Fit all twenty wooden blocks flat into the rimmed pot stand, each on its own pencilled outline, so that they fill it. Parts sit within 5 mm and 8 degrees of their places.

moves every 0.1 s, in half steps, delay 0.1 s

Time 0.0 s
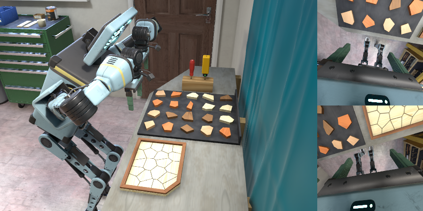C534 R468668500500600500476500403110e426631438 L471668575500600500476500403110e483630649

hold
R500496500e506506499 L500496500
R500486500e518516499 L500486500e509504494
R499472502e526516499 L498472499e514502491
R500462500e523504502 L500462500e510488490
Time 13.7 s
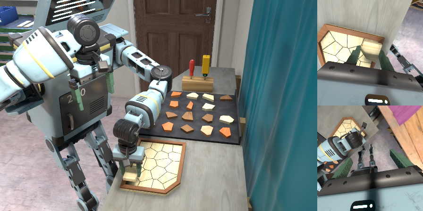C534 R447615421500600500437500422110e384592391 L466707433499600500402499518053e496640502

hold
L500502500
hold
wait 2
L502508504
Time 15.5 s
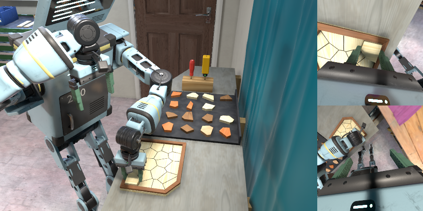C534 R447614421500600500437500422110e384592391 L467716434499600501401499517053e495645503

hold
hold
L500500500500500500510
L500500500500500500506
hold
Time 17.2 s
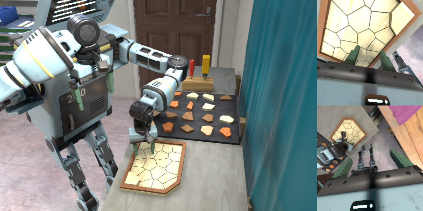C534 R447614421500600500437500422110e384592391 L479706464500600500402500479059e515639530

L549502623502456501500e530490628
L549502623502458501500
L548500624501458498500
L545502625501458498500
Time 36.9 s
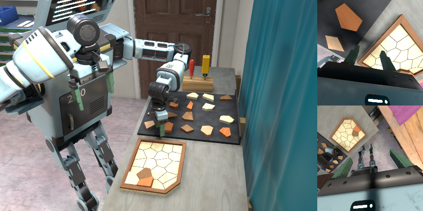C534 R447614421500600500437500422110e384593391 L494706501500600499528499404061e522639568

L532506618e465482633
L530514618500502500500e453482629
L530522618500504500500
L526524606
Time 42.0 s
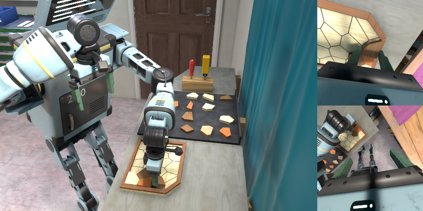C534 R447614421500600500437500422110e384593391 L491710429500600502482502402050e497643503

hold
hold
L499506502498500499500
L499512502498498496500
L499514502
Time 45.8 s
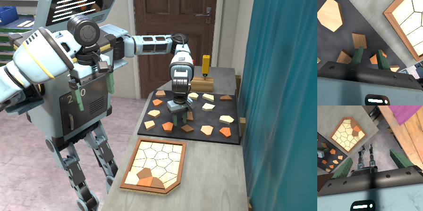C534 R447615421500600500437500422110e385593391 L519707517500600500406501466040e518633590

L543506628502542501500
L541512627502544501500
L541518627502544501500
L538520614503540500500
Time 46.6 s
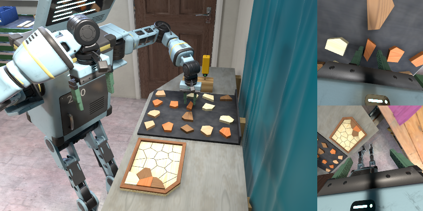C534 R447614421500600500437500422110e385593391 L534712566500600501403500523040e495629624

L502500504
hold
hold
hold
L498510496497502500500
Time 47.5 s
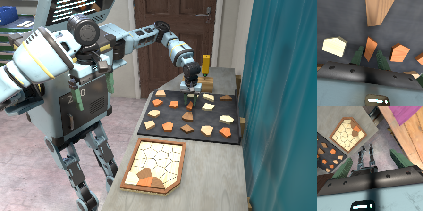C534 R447614421500600500437500422110e385593391 L535715567500600500403500526040e495629624

hold
hold
L500500500500500500482
hold
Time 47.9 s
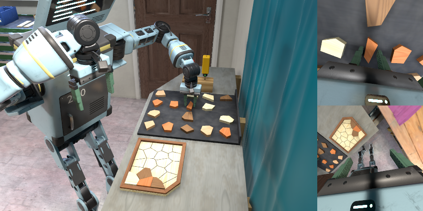C534 R447614421500600500437500422110e385593391 L535716567500600499403500526040e495629624

hold
hold
hold
hold
L501478498
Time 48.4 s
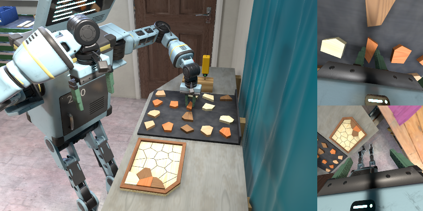C534 R447614421500600500437500422110e385593391 L535716567500600499403500526027e495629624

L500456497
L496452485500502500500
L492462467500506500500
L486478435502510501500
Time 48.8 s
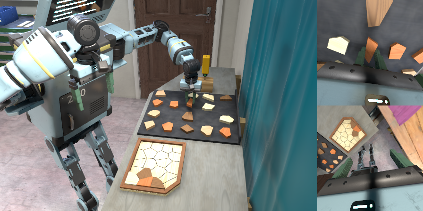C534 R447614421500600500437500422110e385593391 L534709566500600499404501527027e494628625

L480492406502512501500
L474500387500514500500e562508432
L471500380500514500500
L472498375500514500500
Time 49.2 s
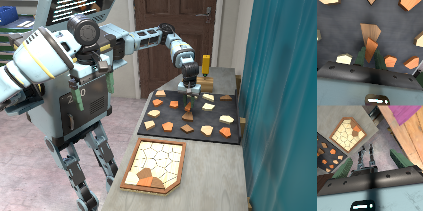C534 R447614421500600500437500422110e385593391 L530707547500600500406500535027e504630615

L469502376499516502500
L471500374497516500500
L469500376498514499500e543506388
L469500376500514500500
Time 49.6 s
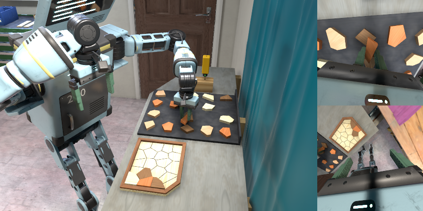C534 R447614421500600500437500422110e385593391 L523706516499600500412500547027e519633586

L471498374500516500500
L469500376500516500500
L471500377498516499500e504506379
L471500377497516500500e494504379
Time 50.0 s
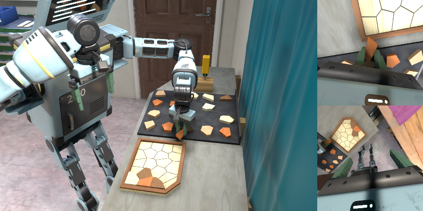C534 R447614421500600500437500422110e384593391 L518706492499600501417499556027e522635565

L471500377499514502500e483506381
L470500379500514500500
L470500379498516499500
L471500380498516499500
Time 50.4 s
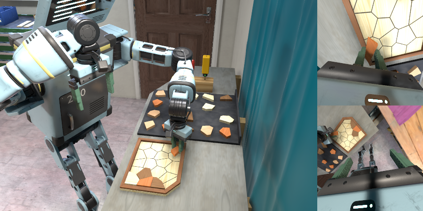C534 R447614421500600500437500422110e384592391 L512706464499600501424499565027e519636538

L473498381498514499500
L477502396498512499500
L481506417498510499500e442502420
L489512450498506499500
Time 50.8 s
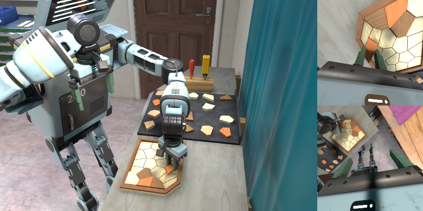C534 R447614421500600500437500422110e385593391 L506706439498600501432499573027e507639514

L496514475
L500518493
L501514498
L503508500
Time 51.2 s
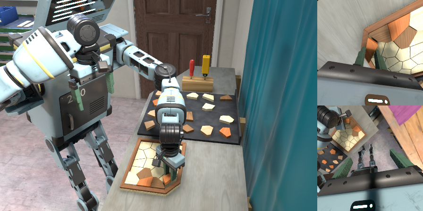C534 R447614421500600500437500422110e384593391 L504710431499600500434499575027e500640506

hold
L500502500500502500500
hold
hold
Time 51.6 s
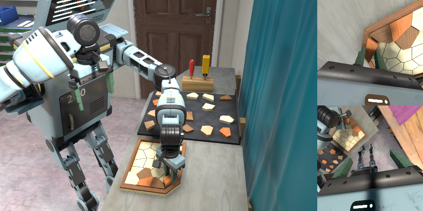C534 R447614421500600500437500422110e384593391 L504711431499600500434499575027e500641506

hold
L499504502
L498508503497500500500
L499512504
L500512503
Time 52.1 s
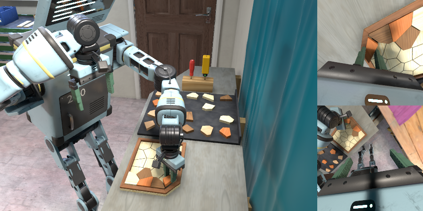C534 R447614421500600500437500422110e384593391 L504712432499600499434500575027e501642507

L498508499
L497506498
L497510500
L500514500
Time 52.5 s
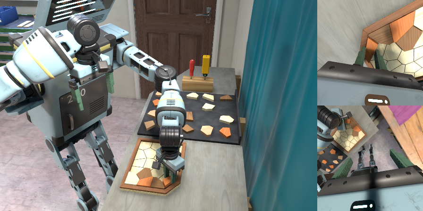C534 R447614421500600500437500422110e384593391 L504714432499600499434500575027e500642507

L503512500
L503508500
hold
hold
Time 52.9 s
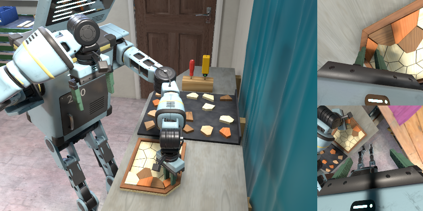C534 R447614421500600500437500422110e384593391 L504716432499600499434500575027e500644507

L500502500500500500510
L500502500502500501506
hold
L500500500500500500500
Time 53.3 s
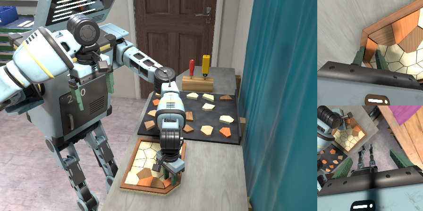C534 R447614421500600500437500422110e384593391 L504717432499600499434500576033e499644506

L500496500
L500476500
L502456501
L507452515500494500500
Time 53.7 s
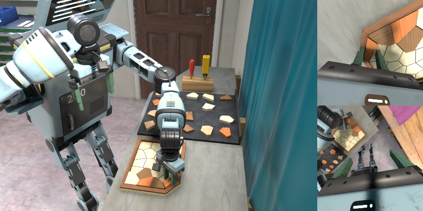C534 R447615421500600500437500422110e384593391 L504714432499600499434500576033e500643507

L512460534500488500521
L525476563500478500500e551478562
L537490589500470500500e561482587
L544500609500466503500e560490604
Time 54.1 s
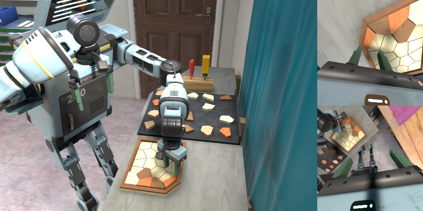C534 R447614421500600500437500422110e384593391 L508706442500600499425501567054e511637521

L545502618500464503500
L547500621502462501500
L547502621502462501500
L547502621502462501500e524492617
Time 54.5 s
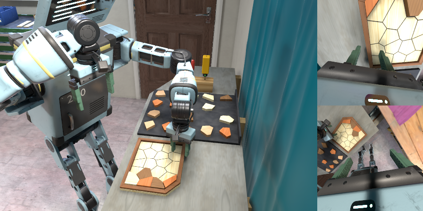C534 R447614421500600500437500422110e384593391 L517705464499600498412500547054e519636540

L549500623502462501500e512488615
L549500620502464501500e503490614
L547500619502464501500e494492612
L546504623502462501500e487494609
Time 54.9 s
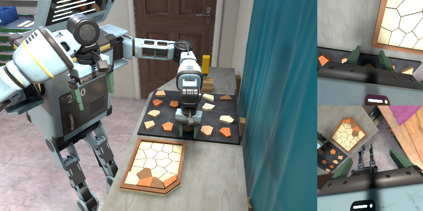C534 R447614421500600500437500422110e384592391 L527705491499600498402500520054e522634566

L547498619500462500500
L549500620502464501500
L547502621502464501500
L547500619503464500500
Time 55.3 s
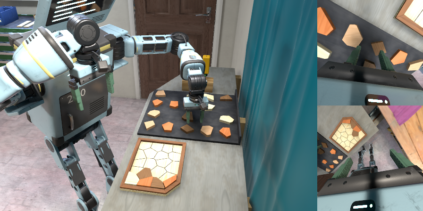C534 R447614421500600500437500422110e384593391 L537706518499600499400499491054e518633590

L549500620501462498500
L547502621500462500500
L547502621500462500500
L546504620502464501500
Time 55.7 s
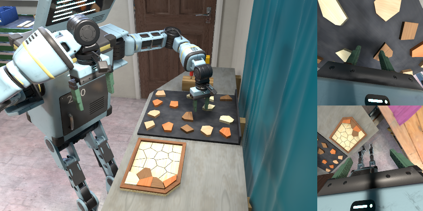C534 R447614421500600500437500422110e384593391 L548706548500600499408499460054e506631611

L547508621502464501500
L547516619501464498500
L545524618501464498500
L538522600500470500500
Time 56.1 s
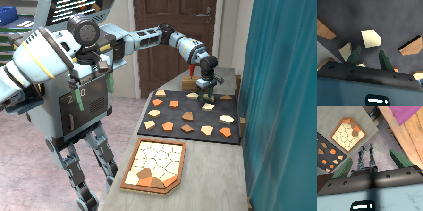C534 R447614421500600500437500422110e385593391 L557708572500600499421499438054e501630618

L531518580500476500500
L521512550501484498500
L511506525501492498500
hold
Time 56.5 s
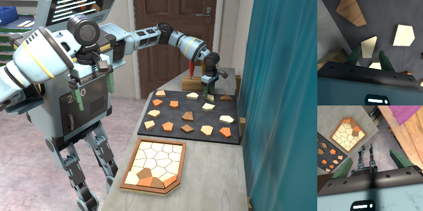C534 R447614421500600500437500422110e385593391 L564712589500600499434499425054e499630620

hold
L500500500
hold
hold
L501510498
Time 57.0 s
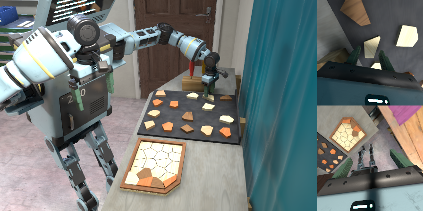C534 R447614421500600500437500422110e385593391 L564712591500600499435499424054e499630620

L503518500
L503520500
L501514498
L498508499
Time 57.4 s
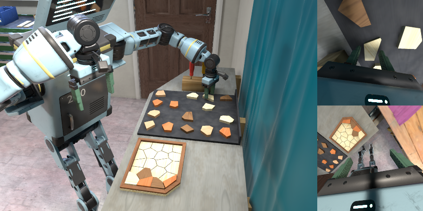C534 R447614421500600500437500422110e385593391 L565715590500600499435500424054e500631619

hold
hold
L500500500500500500481
hold
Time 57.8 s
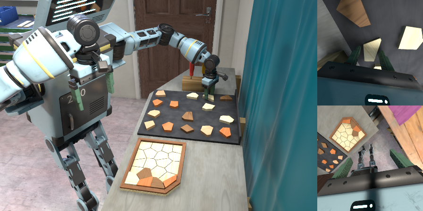C534 R447614421500600500437500422110e385593391 L565716590500600499435500424048e500631619

hold
hold
hold
hold
L500478500
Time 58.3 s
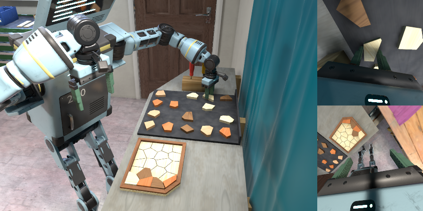C534 R447614421500600500437500422110e385593391 L565716590500600499435500424040e500631619

L500458497
L495454486500496500500
L487462471500490500500
L475478439500484500500
